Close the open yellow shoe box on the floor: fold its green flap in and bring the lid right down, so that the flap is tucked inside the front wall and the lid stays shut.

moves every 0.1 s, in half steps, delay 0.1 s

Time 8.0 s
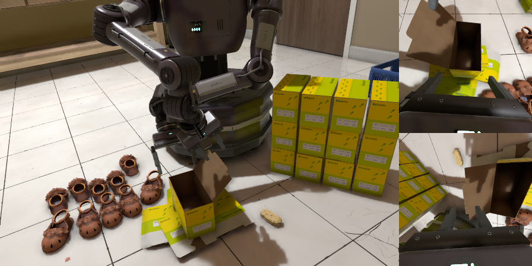C529 R500616427532587537416544469045e437526457 L470640442521579442406500465110e540579487

R504514503500498498500 L506524485
R504518503 L509530483
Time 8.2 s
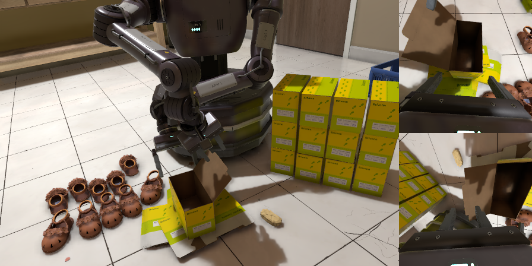C529 R501618427532587537416544469045e437527457 L471643440521579442406500465110e541578487

R504520503 L509530481
R506520503500500498500 L509526481
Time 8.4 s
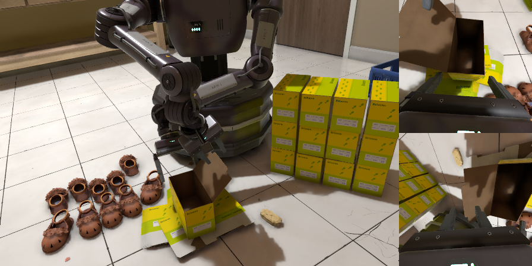C529 R501620427532587538416545469045e438528457 L472646438522579442406500465110e540577485

R506520503 L504518486500500500497
R506518503 L503512490
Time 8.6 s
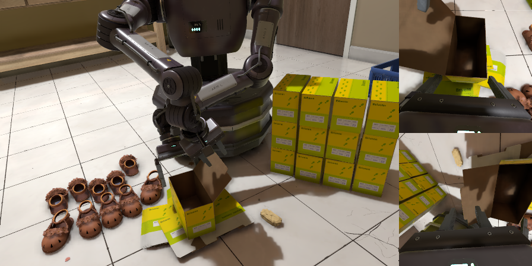C529 R502622427533586538417546469045e439530457 L472649436522579442406500465110e540576484

R504514501500500500500 L503506494
R502508500 L502502498
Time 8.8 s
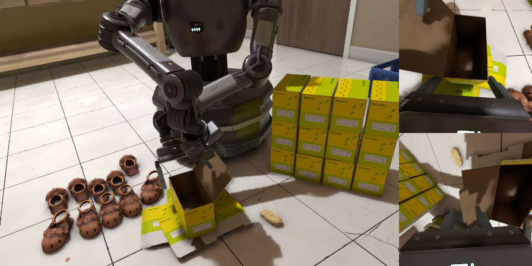C529 R502624427533586538417546469045e439531457 L473650436522579442406500465107e539575484

R502504502 L502500500500500500497
R502502502
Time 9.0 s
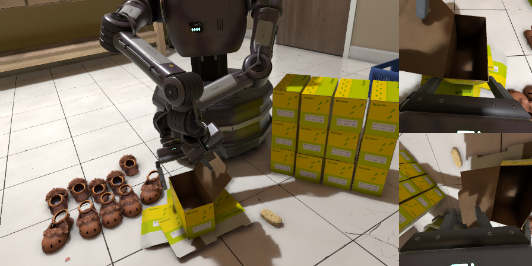C529 R502625427533586538417546469045e440532457 L473650435522579442406500465104e539575484

L500498500500500500497
hold
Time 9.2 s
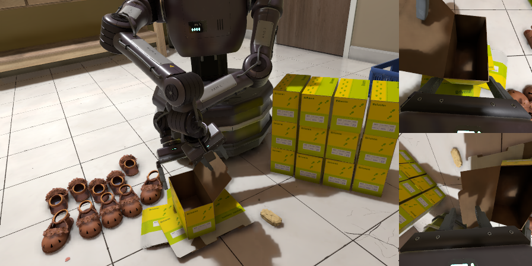C529 R503625427533586538417546469045e440532457 L473650435522579442406500465101e540575484

L500498500500500500497
hold
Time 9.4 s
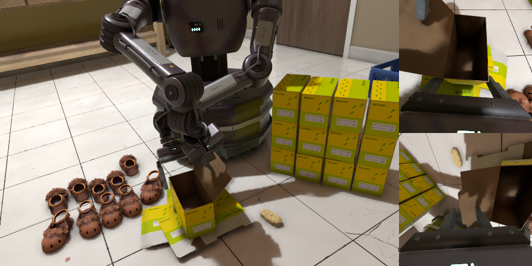C529 R503626427533586538417546469045e440532457 L473650435522579443406500465098e539575484

L500500502498500500497
hold
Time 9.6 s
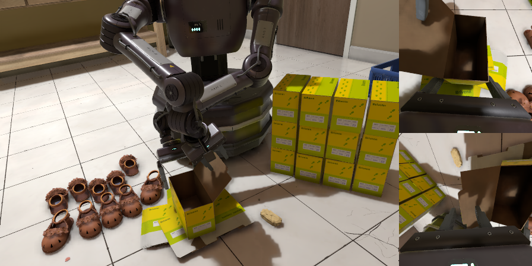C529 R503625427533586538417546469045e440532457 L473650435522579442406500465095e539575484

L500498500500500500497
hold
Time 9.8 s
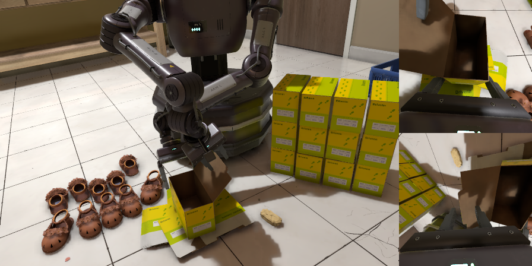C529 R503625427533586538417546469045e440532457 L473651435522578442406500465092e539575484

L500498500500500502497
hold
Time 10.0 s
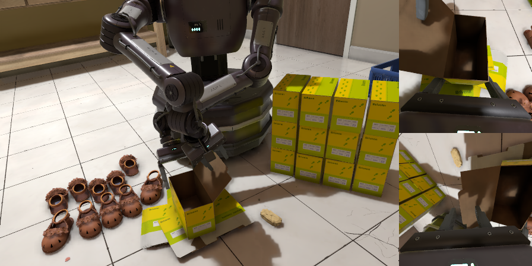C529 R503625427533586538417546469045e440532457 L473650435522579442406500465089e539575484

L502498500500500500497
hold
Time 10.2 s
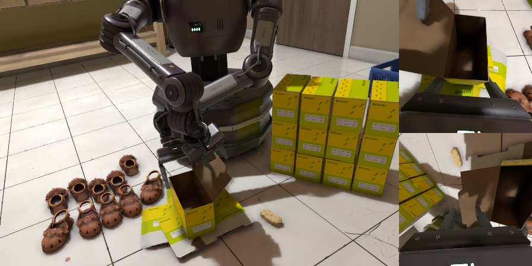C529 R503625427533586538417546469045e440532457 L473650435521579442406500465086e540575484

L500500500500500500497
R496502499500500498500
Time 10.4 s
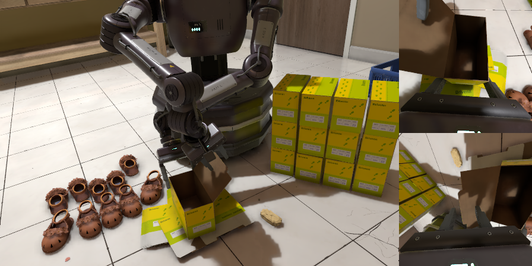C529 R503625427533586538417546469045e440532457 L473650435521579442406500465085e540575484

R490506497
R488506496
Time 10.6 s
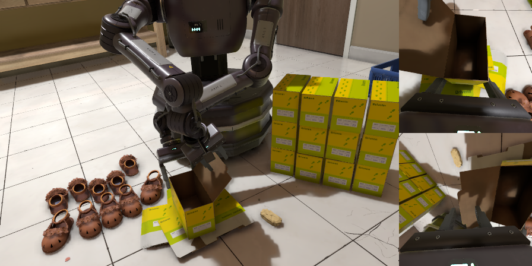C529 R502626427534586538417547469045e440532457 L473650435522579442406500465085e539575484

R490504497
R488500496
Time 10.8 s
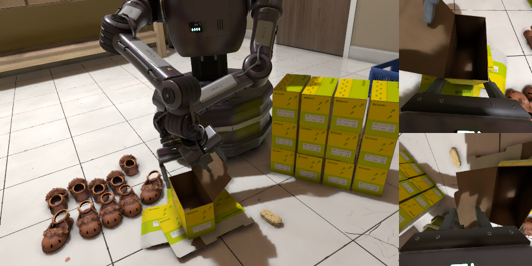C529 R501627427534586539417547469045e440533457 L473650435522579442406500465085e539575484

R484498496
R481498493
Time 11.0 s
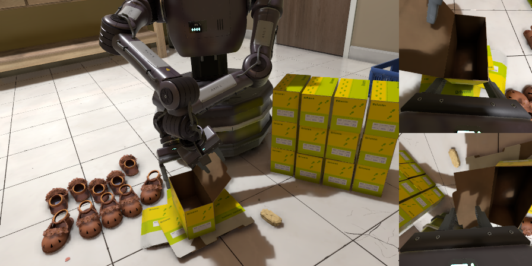C529 R500627426534586539418547469046e440533457 L473650435521579442406500465085e539575484

R479502493
R477506493
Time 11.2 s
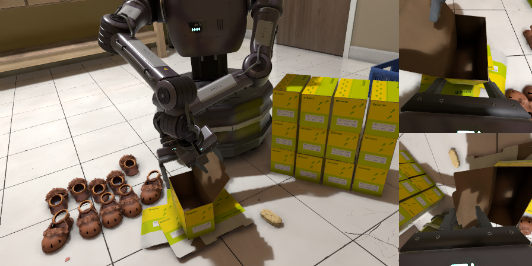C529 R498626425534586539418547469046e439532457 L472650435521579442406500465085e539575484

R484502496500500502500
R492494499497500510500
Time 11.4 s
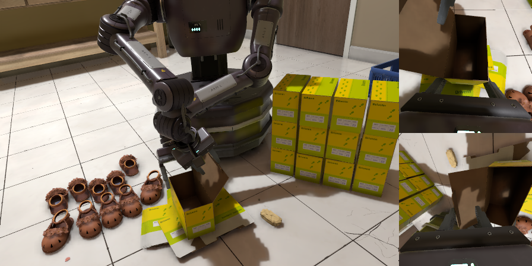C529 R496627425535585539418547469046e439532457 L472650435521579442406500465085e539575484

R502490502493500519500
R519484507490500527500
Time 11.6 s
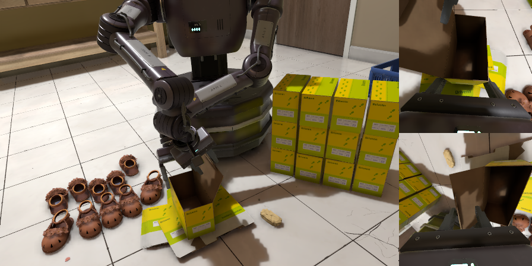C529 R495626424531588537415543468045e439532457 L472650435521579442406500465085e539575484

R527490512487500532500
R527512512487500534500
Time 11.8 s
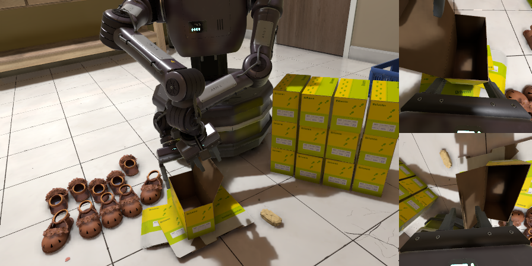C529 R498625425521592534411532467045e441529457 L472650435521579442406500465085e539575484

R517532507487500534500
R500522500487500534500
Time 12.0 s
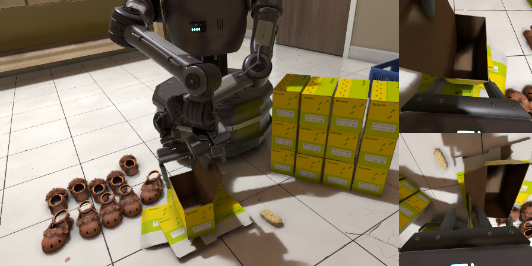C529 R500627426508595529408518466045e448528457 L473650435521579442406500465085e539575484

R486502496487500534500
R484488496487500532500e557484509
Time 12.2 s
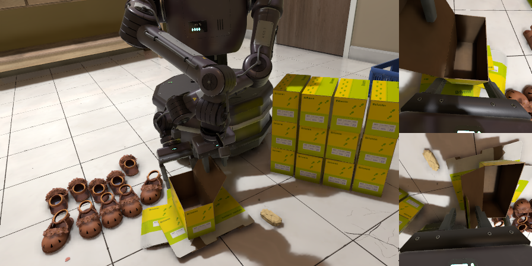C529 R500629426495597524406504465045e455529457 L473650435521579442406500465085e540575484

R486482496488500529500
R481476493490500525500
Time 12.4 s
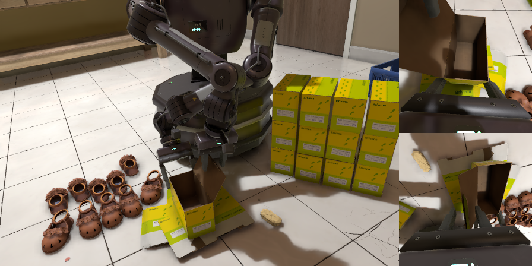C529 R498628426484597520407491465045e461527458 L473650435521579442406500465085e539575484

R473474490493500519500
R465474489e498476498
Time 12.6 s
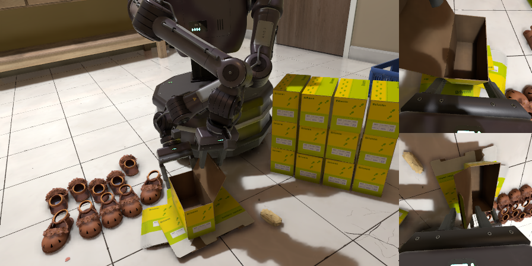C529 R496625424475595517408482466045e465526459 L473650435521579442406500465085e539575484

R456478485499500504500e481472495 Le498498500
R454486483
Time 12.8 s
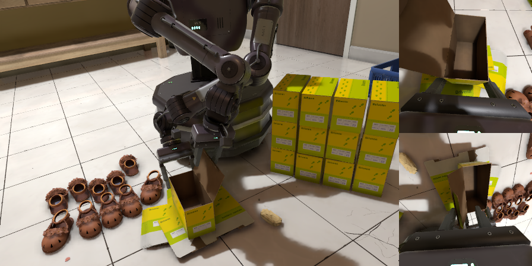C529 R491622423473595516408480466045e465523459 L473650435522579442406500465085e539574484

R455496487502500500500
R456500485
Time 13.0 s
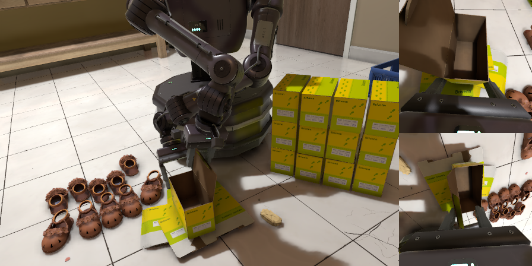C529 R486621421473595516408479466045e462521458 L473651435521579442406500465085e539575484

R458510486
R462518486502500498500
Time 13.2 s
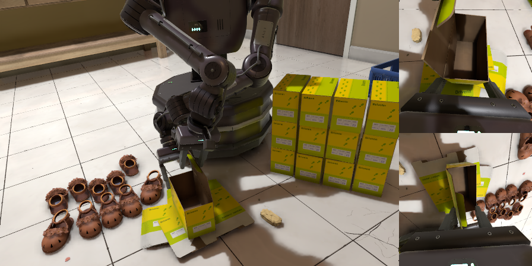C529 R481622419473595516408480466045e459520458 L473651435521579442406500465085e539575484

R468522487
R471528490501500496500
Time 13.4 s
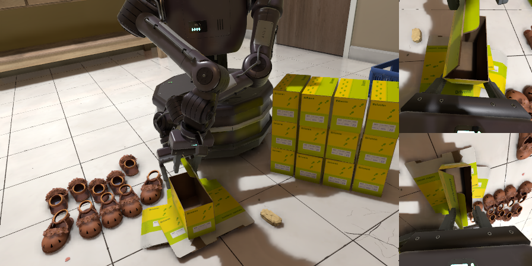C529 R477624418473595517408481466045e457522457 L473651435521579442406500465085e539575484

R475528492501500496500
R481528495503500496500
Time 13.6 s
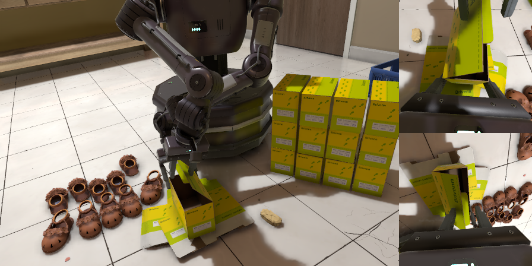C529 R474628416475595518408482466045e455524457 L473651435521579442406500465085e539575484

R488522496
R494516499501500496500
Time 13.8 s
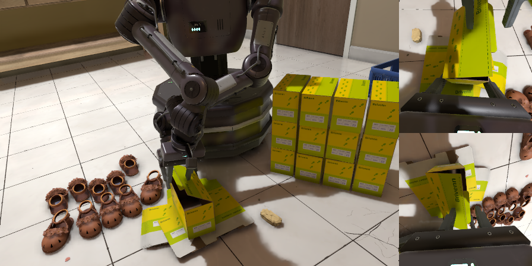C529 R472631416476595519408484465045e454526457 L473651435522579442406500465085e539575484

R498508500501500496500
R498504500
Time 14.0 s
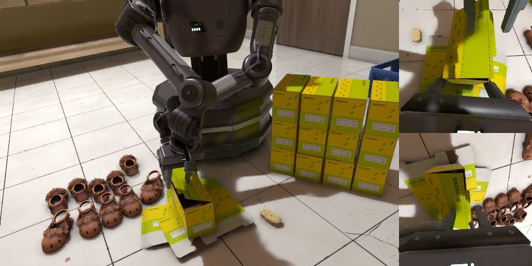C529 R472632416478596519407485466045e454528457 L473651435522579442406500465085e539575484

hold
hold
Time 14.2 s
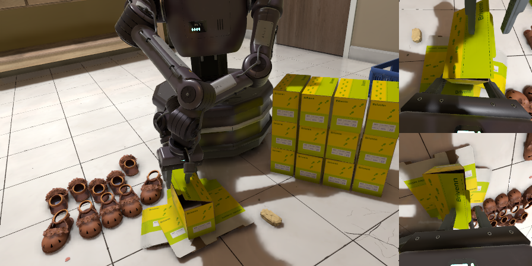C529 R472633416478596519407486465045e454528457 L473651435522579442406500465085e539575484

hold
R502500500504500488500
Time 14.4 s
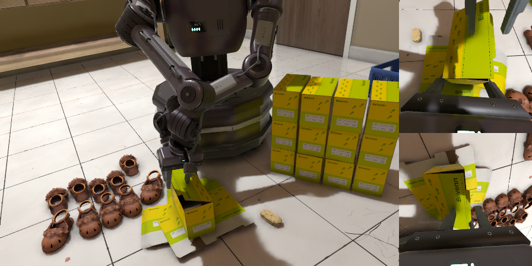C529 R472633416478596519407486465045e454528457 L473651435522579442406500465085e539575484

R502504500507500481500
R504506503506500485500
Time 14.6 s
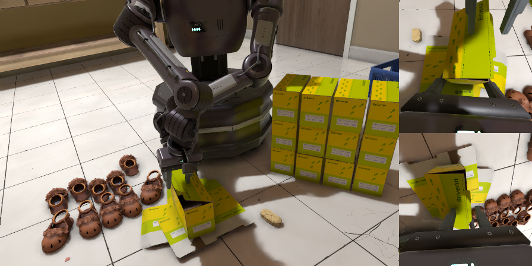C529 R472633415483596521407492465045e452528457 L473651435521579442406500465085e539575484

R509506505503500492500
R511506506503500492500
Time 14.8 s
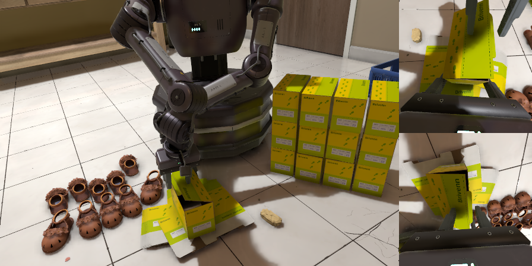C529 R473634416488596523406497465045e450529457 L473651435522579442406500465085e539575484

R511506506504500488500
R511506506504500488500
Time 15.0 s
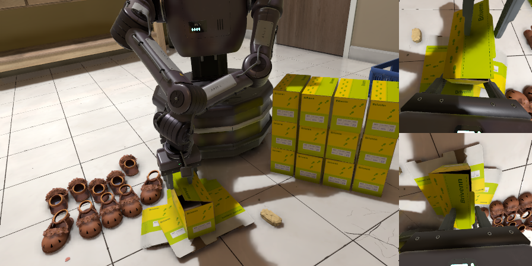C529 R474635416491597525406500465046e450530457 L473651435521579442406500465085e539575484

R511506506503500490500
R509506505503500492500
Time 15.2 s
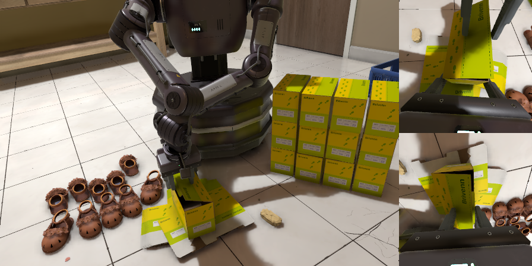C529 R475636417495596526407505465046e449530457 L473651435521579442406500465085e539575484

R506506503503500492500
R504506503503500492500
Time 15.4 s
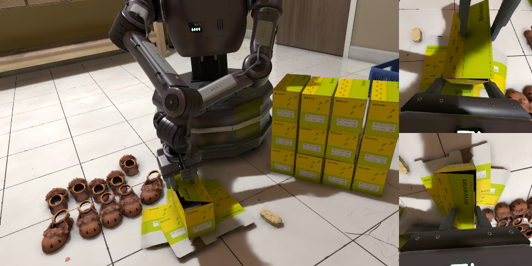C529 R476637417498596527407508465046e449531457 L473651435522579442406500465085e539575484

R500506502501500494500
R500506502501500496500
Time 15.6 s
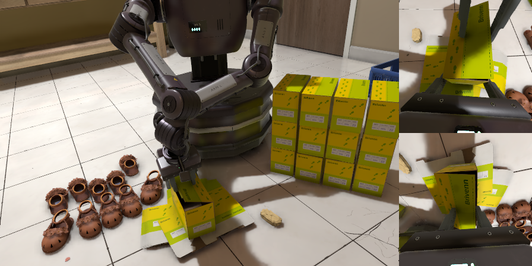C529 R476637417501596528407511465046e448532457 L473651435522579442406500465085e539575484

R498506502
R496506499
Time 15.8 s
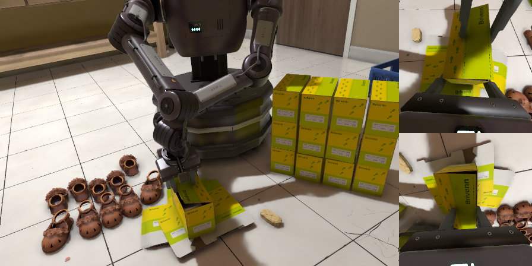C529 R476638417502596528407513465046e448533457 L473651435522579442406500465085e539575484

R494506499500500500500
R494504499
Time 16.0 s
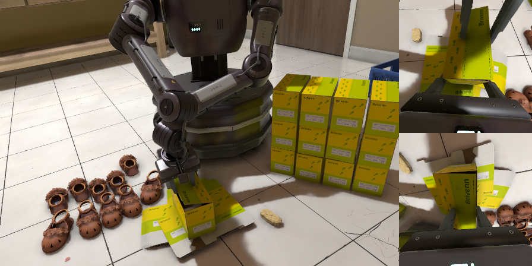C529 R476639417503596529407513465046e448533457 L473651435521579442406500465085e539575484

R492502499
hold
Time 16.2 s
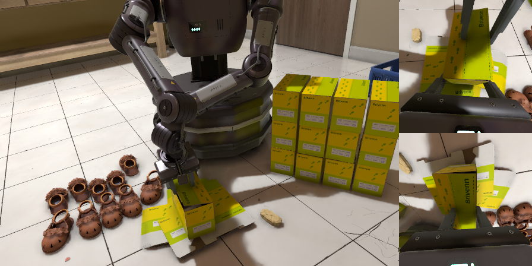C529 R475639417503596529407514465046e448534457 L473651435521579442406500465085e539575484

hold
R498498502
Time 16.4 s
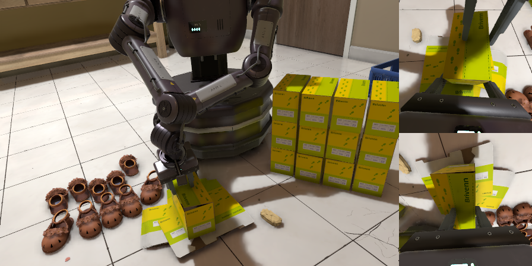C529 R475639416503596529407513465046e448534457 L473651435522579442406500465085e539575484

hold
hold
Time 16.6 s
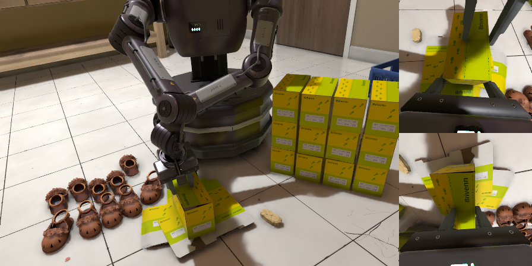C529 R475639417503596529407513465046e448534457 L473651435522579442406500465085e539575484

R498496500
R494496497499500504500
R492496497499502506500
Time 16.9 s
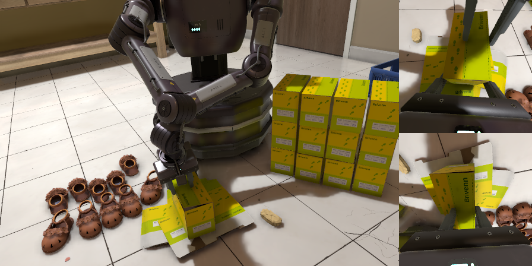C529 R474639416502596529407513465045e447534457 L473651435522579442406500465085e539575484

R492498499497500506500
R490500499497500508500
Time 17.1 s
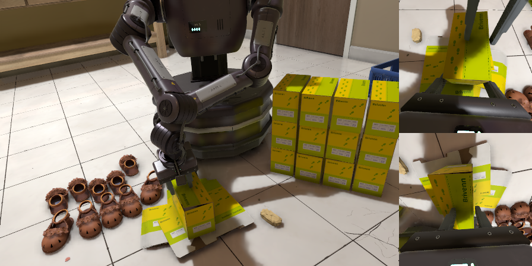C529 R474639416501596528407511465045e449534457 L473651435522579442406500465085e539575484

R490502497497500510500 L502498500500500500525
R494502499497500510500
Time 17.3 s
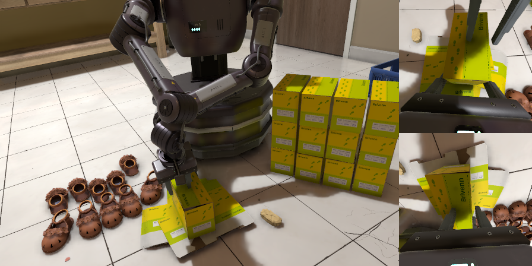C529 R472639416498596527407508465046e449534457 L473651435522579442406500465085e539575484

R496502501497500508500
R498504502
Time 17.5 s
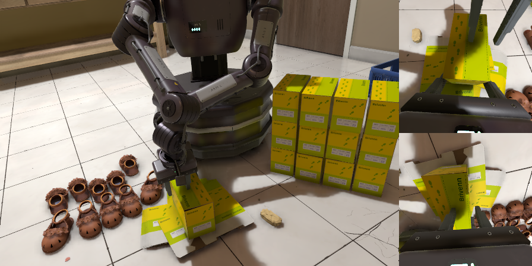C529 R472640415495596526406504465045e450534457 L473651435522579442406500465085e539575484

R500504502
hold
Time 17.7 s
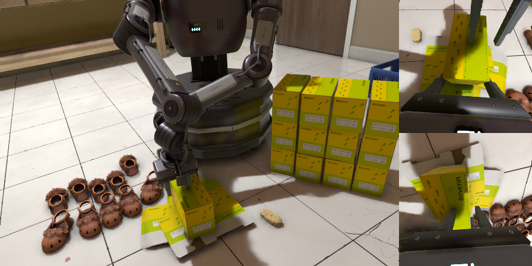C529 R471640415493596525406502465045e451534458 L473651435521579442406500465095e539575484

hold
R500494502498500502500
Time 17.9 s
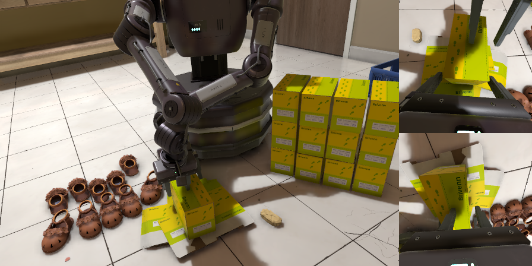C529 R471640415493596525406502465045e451534458 L473650435522579442406500465110e539575484

R500484502 L500498502
R500476500499500504500 L497492506
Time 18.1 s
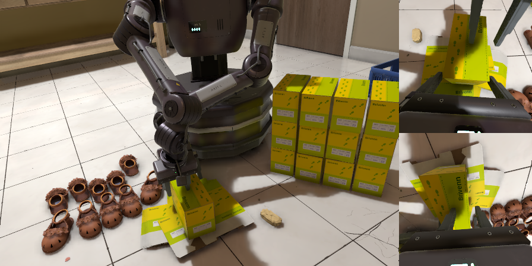C529 R471640415493597525406502465045e450534457 L473651435522579442406500465110e539575484

R502474500499500504500 L495484509
R502470502497500506500 L494476515
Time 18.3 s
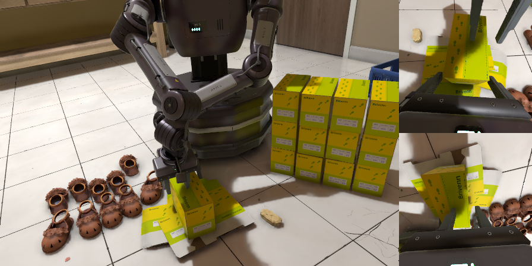C529 R471638415492597525406501465045e450532457 L472650436522579442406500465110e539575484

R502466502497500506500 L491468521
R504466503499500506500 L491466523
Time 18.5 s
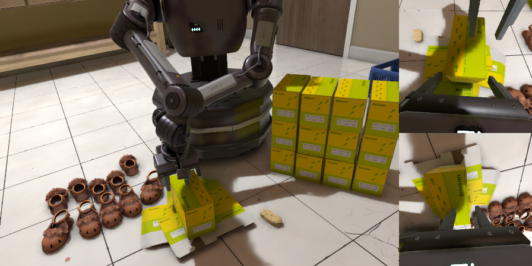C529 R472634415490597524406499465045e449530457 L472648437522579442406500465110e540576485

R504468503499500506500 L491470521
R503474505497500506500 L494478515
